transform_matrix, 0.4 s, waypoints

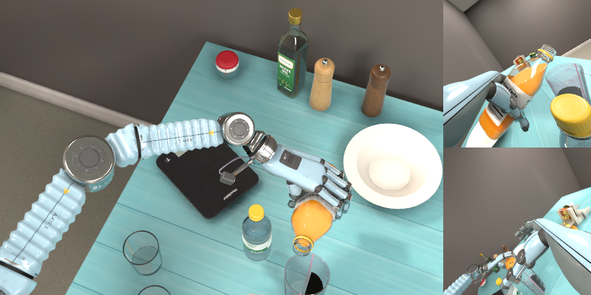R 561 -28 407, -14 96 -24, 99 14 -1, 108, tips 16 23 126, 25 155 127, 7 155 127, -11 156 122, -28 156 103. L 720 280 167, 5 -22 -98, -79 59 -17, 74, tips 16 -39 128, 24 -129 127, 6 -131 127, -11 -137 122, -27 -137 107. Camera 457 -210 1363, 8 50 -86, 96 -27 -6
right matrix: -0.027 0.990 -0.139 0.561 0.235 0.142 0.962 -0.028 0.972 -0.006 -0.237 0.407; gripper: 0.108; thumb: 0.016 0.023 0.126; index: 0.025 0.155 0.127; middle: 0.007 0.155 0.127; ring: -0.011 0.156 0.122; little: -0.028 0.156 0.103
left matrix: -0.610 -0.791 0.046 0.720 -0.779 0.589 -0.215 0.280 0.143 -0.167 -0.975 0.167; gripper: 0.074; thumb: 0.016 -0.039 0.128; index: 0.024 -0.129 0.127; middle: 0.006 -0.131 0.127; ring: -0.011 -0.137 0.122; little: -0.027 -0.137 0.107

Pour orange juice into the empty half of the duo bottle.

right matrix: -0.028 0.990 -0.139 0.560 0.234 0.142 0.962 -0.028 0.972 -0.005 -0.236 0.407
left matrix: -0.615 -0.780 0.113 0.722 -0.788 0.603 -0.129 0.284 0.032 -0.168 -0.985 0.168; gripper: 0.059; thumb: 0.016 -0.048 0.129; index: 0.024 -0.121 0.128; middle: 0.006 -0.125 0.127; ring: -0.011 -0.136 0.123; little: -0.028 -0.136 0.107
